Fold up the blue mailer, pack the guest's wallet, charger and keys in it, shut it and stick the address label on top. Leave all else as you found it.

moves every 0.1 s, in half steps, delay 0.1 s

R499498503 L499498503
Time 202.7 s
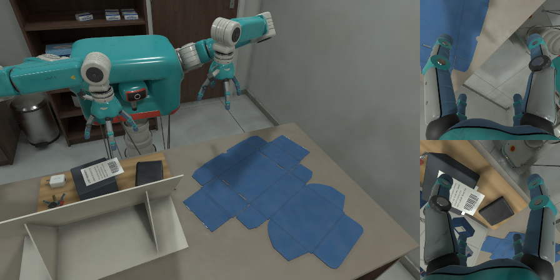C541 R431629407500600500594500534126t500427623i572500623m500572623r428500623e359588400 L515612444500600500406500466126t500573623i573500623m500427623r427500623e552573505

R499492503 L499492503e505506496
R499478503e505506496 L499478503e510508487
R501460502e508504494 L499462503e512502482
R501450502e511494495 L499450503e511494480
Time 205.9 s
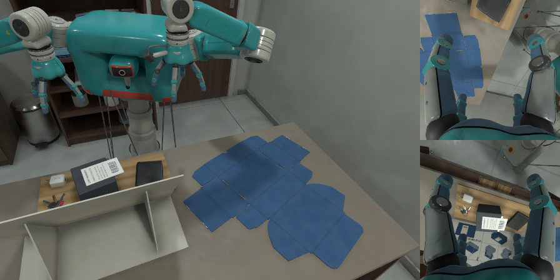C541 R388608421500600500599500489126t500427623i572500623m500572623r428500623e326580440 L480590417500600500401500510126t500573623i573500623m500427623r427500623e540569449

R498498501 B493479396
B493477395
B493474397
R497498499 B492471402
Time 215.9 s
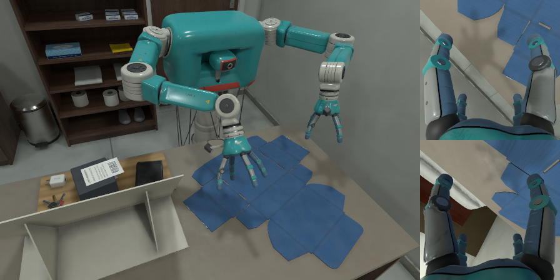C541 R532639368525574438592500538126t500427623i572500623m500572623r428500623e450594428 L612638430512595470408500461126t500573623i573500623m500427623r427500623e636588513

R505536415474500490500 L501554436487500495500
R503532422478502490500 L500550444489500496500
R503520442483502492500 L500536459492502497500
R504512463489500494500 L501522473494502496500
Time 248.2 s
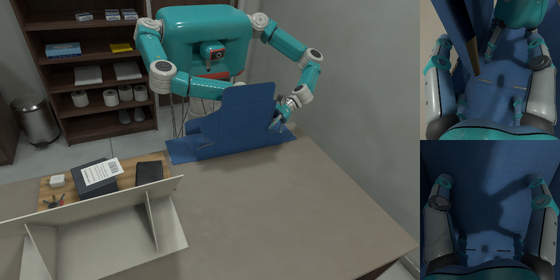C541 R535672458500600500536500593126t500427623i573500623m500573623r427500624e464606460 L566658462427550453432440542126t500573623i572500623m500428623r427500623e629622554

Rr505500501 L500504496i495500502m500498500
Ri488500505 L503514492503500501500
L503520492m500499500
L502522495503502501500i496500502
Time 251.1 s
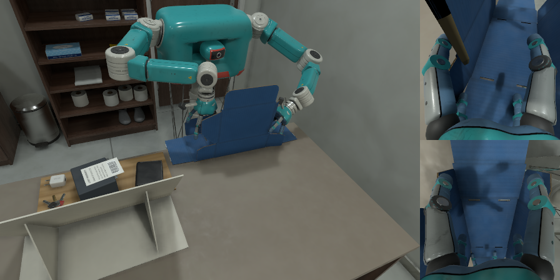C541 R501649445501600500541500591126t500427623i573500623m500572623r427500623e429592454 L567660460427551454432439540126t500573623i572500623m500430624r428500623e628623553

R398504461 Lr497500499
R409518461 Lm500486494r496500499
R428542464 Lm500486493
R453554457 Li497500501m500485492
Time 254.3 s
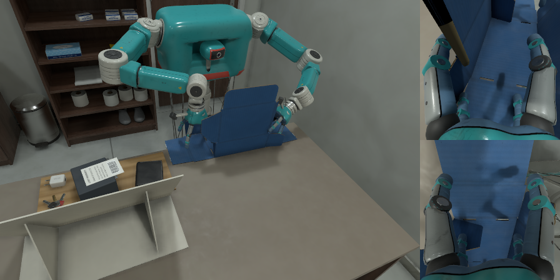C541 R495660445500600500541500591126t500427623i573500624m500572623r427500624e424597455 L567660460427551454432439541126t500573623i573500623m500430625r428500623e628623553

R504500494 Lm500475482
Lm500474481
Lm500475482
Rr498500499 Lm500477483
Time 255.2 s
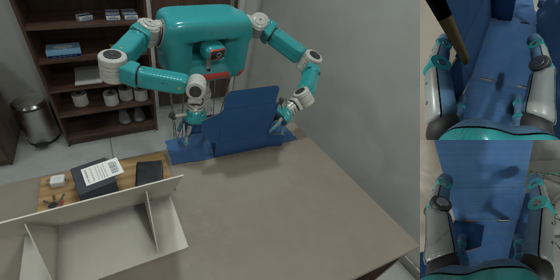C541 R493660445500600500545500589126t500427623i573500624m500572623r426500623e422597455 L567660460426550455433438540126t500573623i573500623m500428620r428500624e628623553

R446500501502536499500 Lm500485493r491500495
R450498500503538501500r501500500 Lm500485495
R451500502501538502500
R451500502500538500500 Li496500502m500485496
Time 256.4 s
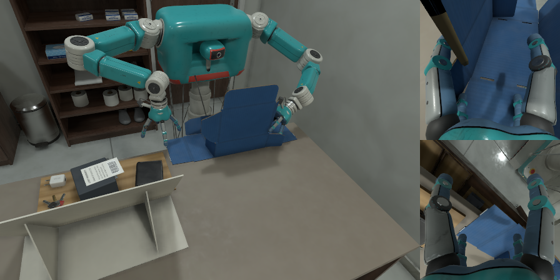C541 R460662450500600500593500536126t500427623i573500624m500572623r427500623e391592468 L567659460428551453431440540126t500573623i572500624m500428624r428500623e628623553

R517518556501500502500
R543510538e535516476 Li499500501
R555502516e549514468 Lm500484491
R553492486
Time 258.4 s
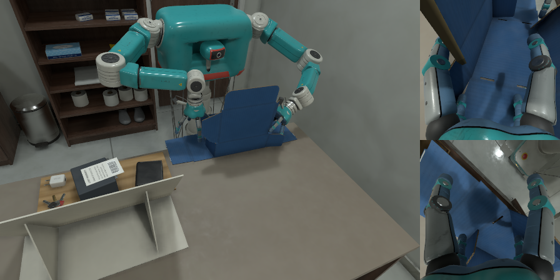C541 R491662457500600500594500535126t500427623i573500624m500576622r427500623e419600456 L567660460428551453432439540126t500573623i573500623m500427622r427500623e628623553

R444486461m500498502 Li498500501
R472494475
R491498489m500498501
hold
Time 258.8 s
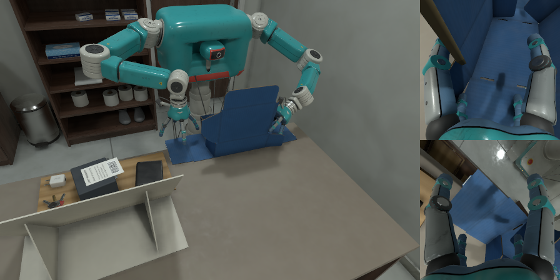C541 R478659449500600500594500535126t500427623i573500623m500574623r427500623e408595459 L567659460428551453431440540126t500573623i573500623m500428624r427500623e628623553

Lr491500496
hold
R499502498499498498500 Lm500484491
R485502505499492494500
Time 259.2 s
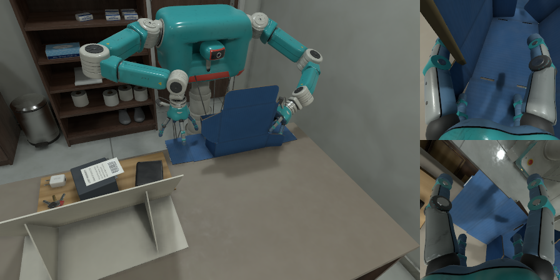C541 R478659449500600500594500535126t500427623i573500624m500572623r427500623e408595460 L567659460428551453431439540126t500573623i573500623m500428624r427500623e628623553

R465504511499484487500
R444508517497474477500 Lm500483490
R428510525496468471500
R421510528496464471500
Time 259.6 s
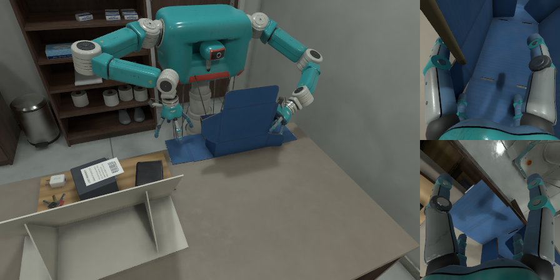C541 R471660451510600499589492546126t500427623i573500624m500573623r427500623e396594465 L567659460428551453431439540126t500573623i573500623m500428624r427500623e628623553

R422510527496462471500
R424512526495462469500
R429516522497466468500
R446532512498474470500
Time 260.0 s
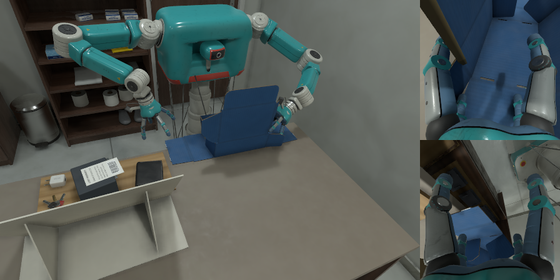C541 R455662458532595501569476568126t500427623i573500624m500573623r427500623e376586484 L567660460428551453432439540126t500573623i573500623m500427623r427500623e628623553

R465552500498484470500
R482570488500492470500
R493580483503498471500
R507576486502500475500
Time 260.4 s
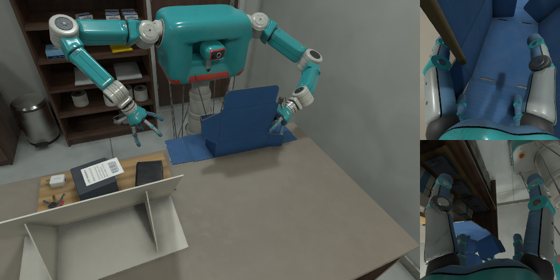C541 R446672459552585506553463577126t500427623i573500624m500573623r427500623e370585491 L567660460428550453432439540126t500573623i573500623m500427623r427500623e628623553

R520560491501500482500
R539536499500498489500e515542478
R552514504500498496500
R548504505
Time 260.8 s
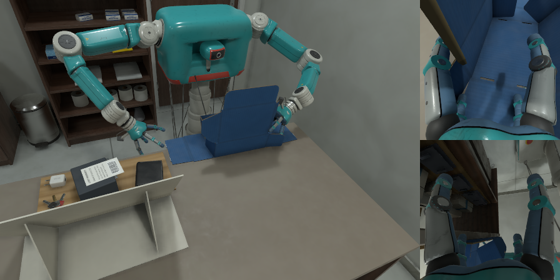C541 R450685458564577507547455576126t500427623i573500624m500573623r427500623e372597487 L567660460428551453431439540126t500573623i573500623m500427623r427500623e628623553

R535502506
R519500503 Lr491500497
hold
hold
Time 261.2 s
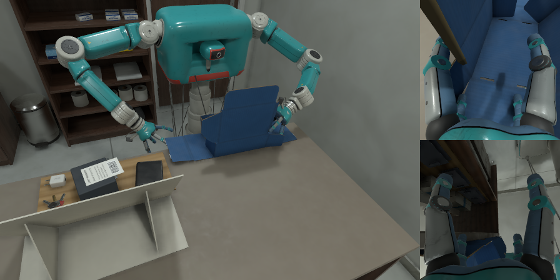C541 R458686459564577507546455576126t500427623i573500624m500573623r427500623e375600484 L567659460428551453432439540126t500573623i573500623m500427623r427500623e628623553

hold
hold
Lr490500494
R499498498
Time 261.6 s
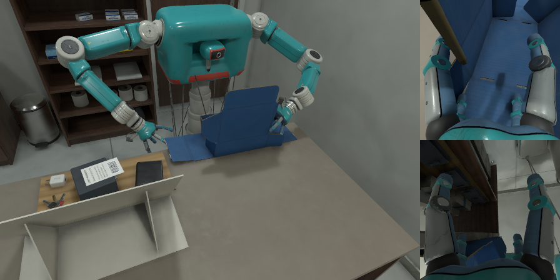C541 R458686459564577507546455576126t500427623i573500624m500573623r427500623e375600484 L567659460427551453432439540126t500573623i573500623m500427623r428500625e628623553

hold
Lr489500493
Lr489500492
hold
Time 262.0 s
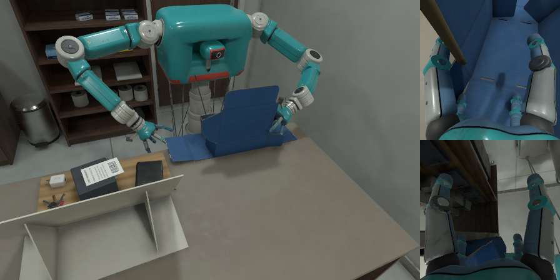C541 R458686459564577507546455576126t500427623i573500624m500573623r427500623e375600484 L567659460428550453432439540126t500573623i573500623m500427623r428500625e628623553

R501496497 Lm500483492r490500491
R501478497501500502500
R504458498500502504500
R506440499500502509500
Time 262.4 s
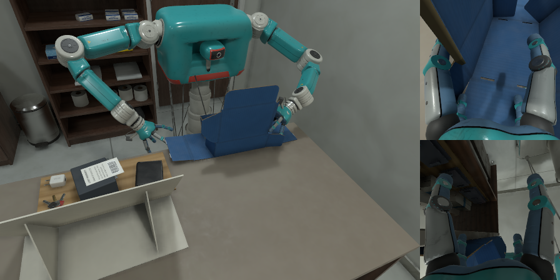C541 R458684459564577507546455576126t500427623i573500624m500573623r427500623e374598484 L567660460428551453431440540126t500573623i573500623m500428623r427500620e628623553

R509428500500502515500r500500501 Lr491500497
R518424501500504524500
R527428501498508531500 Lr491500498
R535432505499514533500 Lm500482490
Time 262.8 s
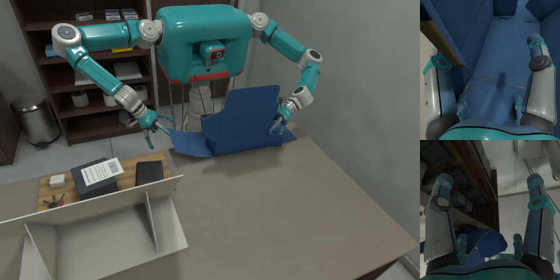C541 R459670460555584505553461575126t500427623i573500624m500573623r427500624e374588484 L567660460428550452431440540126t500573623i573500623m500428624r427500620e628623553

R541436509499516533500r499500499 Lr492500498
R547438512500518535500e555490446
R549444514502518534500
R554448514504518533500 Lm500481490r492500497
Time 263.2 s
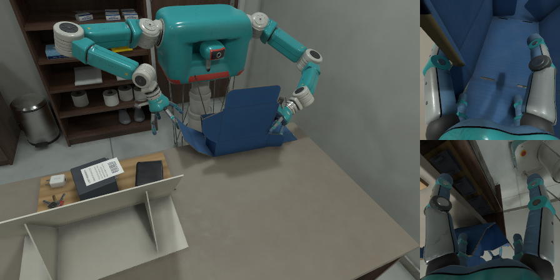C541 R467656462533594499569477569126t500427623i573500624m500573623r428500624e382585477 L567660460427551453432439540126t500573623i573500623m500428624r427500622e628623553

R557454517504518533500r498500499
R558464523498514531500 Lm500481489
R557474530491512530500
R550486535481508528500r499500499 Lm500480488
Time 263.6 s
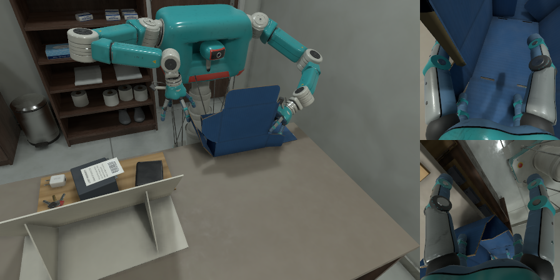C541 R478646466509600497580495560126t500427623i573500624m500573623r427500623e402584463 L567659460427551453432439541126t500573623i573500623m500429625r427500623e628623553

R544496537474506524500 Lm500480487
R539502535470504522500 Li497500501m500480487
R533506527469502520500r501500500 Lm500480486
R529512518469502518500 Lm500480486
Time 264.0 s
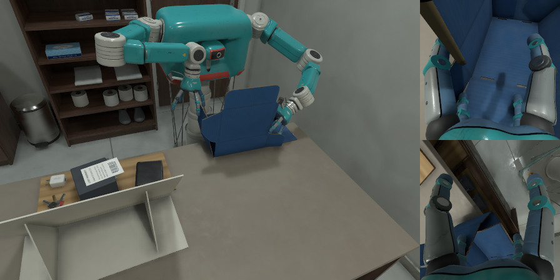C541 R487645474490597479582520554126t500427623i573500624m500573623r426500622e427582455 L567659460427551454432439541126t500573623i573500623m500429625r427500623e628623553

R527514512468502516500e607484506 Lm500480485
R528516510468502516500e612470517 Lm500480484
R529512503473506514500r500500501e600468524 Lm500482485
R535508491488516507500r501500501e568478521 Lr492500497
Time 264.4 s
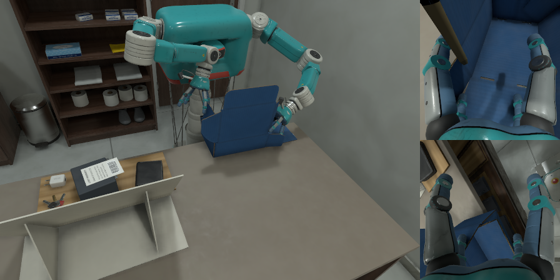C541 R493647477478587456579542544126t500427623i573500624m500573623r427500622e451579456 L567660460427551454432439541126t500573623i573500623m500427622r427500623e628623553

R542502482503526501500e535494511 Lm500484491
R546500476510530498500e519508505 Lm500485493
R548502475514528496500 Lm500485495r491500496
R545510478515514494500r498500499
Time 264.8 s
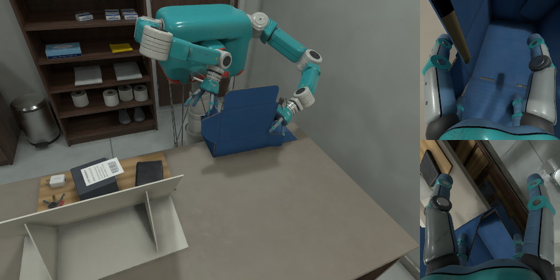C541 R501648474468585459584546529126t500427623i573500624m500572623r429500624e461577459 L567660460426551455433438541126t500573623i573500623m500425618r428500624e628623552

R540520481516498491500r497500499 Lm500486495
R527528482520484485500r496500499 Lm500486495r490500495
R516530482524480479500m500502499 Lr490500494
R503526481525480476500r498500499 Lm500490496
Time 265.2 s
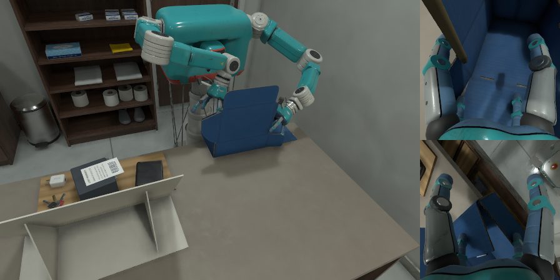C541 R508652471473591469587537532126t500427623i573500624m500571624r427500623e460581458 L567660460427551454432439540126t500573623i572500623m500422620r428500625e628623553

R496524480526484476500m500503499e424536481 Lm500492496e491524504
R491520480529488477500e417538484 Lr490500494
R488520481529492477500m500502499 Li498500501m500493496
R488516483524494481500r501500501 Lm500494496r490500495
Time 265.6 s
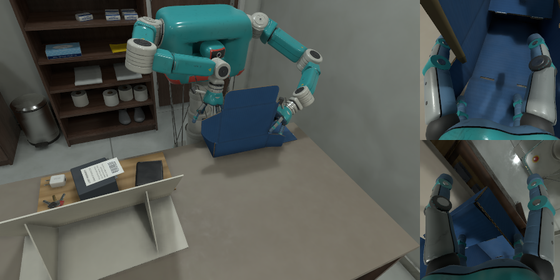C541 R508657468492599485587514547126t500427623i573500624m500574623r426500622e446587455 L567660460427551454432439540126t500573623i573500623m500422622r428500623e628623553

R489512485520496485500 Lm500495496
R493508490512500493500m500499501r502500501 Lm500496497
Rm500498501 Lm500497497r490500496
Rr503500501 Lm500498498
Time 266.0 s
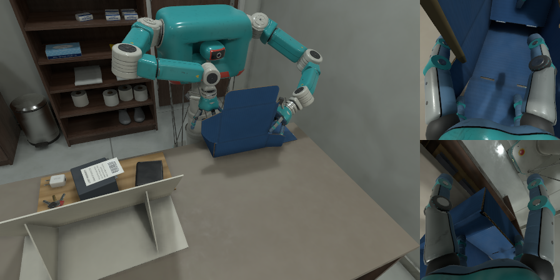C541 R507659467504600497586498551126t500427623i573500624m500576622r425500623e436591454 L567660460428551453431439540126t500573623i573500623m500422621r427500622e628623553

Rm500496502 Lm500499499
R498502494504502498500m500496502r504500501 Li498500500m500501500
R496502495510502493500m500495502 Lm500501501
R496500495516502487500 Lm500502501r490500496
